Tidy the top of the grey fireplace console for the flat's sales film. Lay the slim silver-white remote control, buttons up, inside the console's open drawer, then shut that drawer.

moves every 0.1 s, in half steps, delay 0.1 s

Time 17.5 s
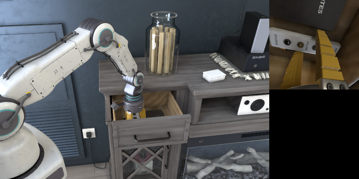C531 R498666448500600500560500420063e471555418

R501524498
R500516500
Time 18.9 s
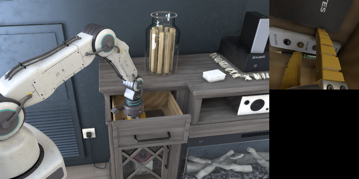C531 R498671448500600500561500421069e472559419

R501468498
R503442499500502500500
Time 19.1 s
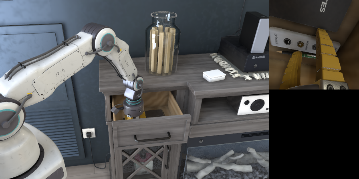C531 R498669448500600500561500421069e472558419

R504422500500508500500
R506408496500516500500
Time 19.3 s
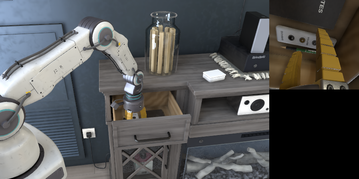C531 R498662448500600500560500420069e471553418

R509400496500520500500
R511400488499522502500
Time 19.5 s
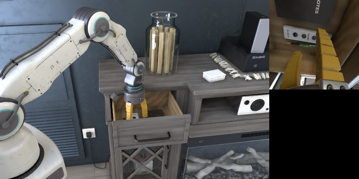C531 R499648448500600500553500415069e468542413

R516406472499524502500
R523426451500528500500
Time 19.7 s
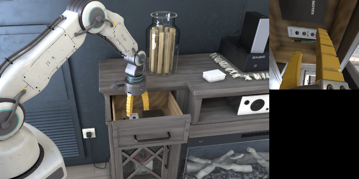C531 R501638445500600500545500411069e466535409

R529458430500528500500
R529484427500524500500
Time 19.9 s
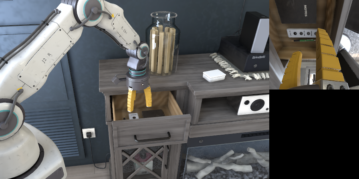C531 R503633440500600500537500407069e466532406

R521498441499518502500
R513502466499510502500
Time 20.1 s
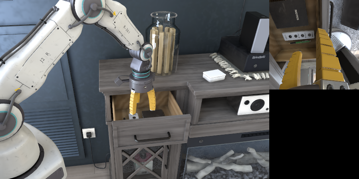C531 R506632433500600500529500404069e468529401

R506502488500504500500
R502502496
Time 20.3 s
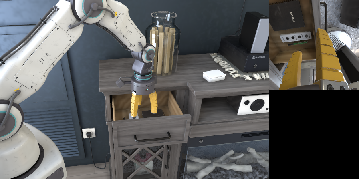C531 R507632430500600500526500403069e469528399

hold
hold
R511504479502502496460
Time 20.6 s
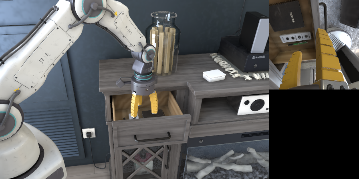C531 R507632430500600500526500403069e469528399

R523506456506506492460
R536508431508510488460
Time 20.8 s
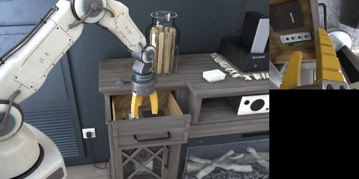C531 R509632427502600501525501403069e469526396

R543512416510512485500
R545528413510512480460
